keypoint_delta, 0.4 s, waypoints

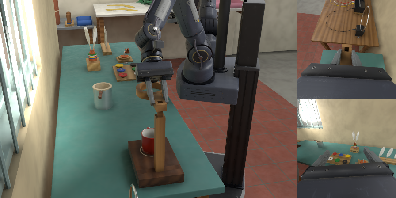R 95 436 2068, -87 7 -49, -49 -6 87, 110. L 31 435 902, 15 69 -70, -98 0 -21, 32. Base. Camera 714, 0 43 90, 100 0 0

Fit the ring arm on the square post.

R500500500 L500519500532500506470500493 B500500500
